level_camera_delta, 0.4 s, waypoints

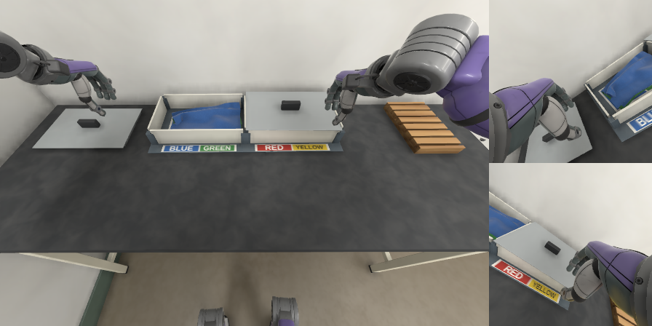R 220 304 370, 0 100 8, 0 -8 100, 35, tips 15 22 124, 22 72 125, 4 72 125, -12 73 121. L -360 304 410, 0 100 8, 0 8 -100, 44, tips 15 -17 125, 21 -76 125, 4 -76 125, -13 -77 122. Base. Head 0 54. Camera 471, 0 81 58, 100 0 0

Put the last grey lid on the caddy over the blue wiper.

R500500500500500500501t500500500i500501500m500500500r500499500 L500500500500500500501t500500500i500500500m500500500r500500500 B507558500
